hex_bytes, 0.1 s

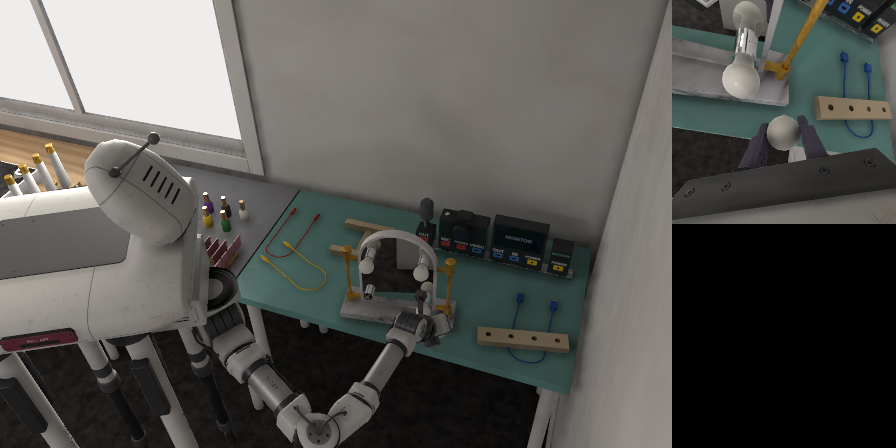R 183 1339 1070, 41 75 52, 89 -46 -4, 38. Base. Camera 1415, -5 66 75, 100 8 0

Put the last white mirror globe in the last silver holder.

8797427AF73787D587B0E800800800
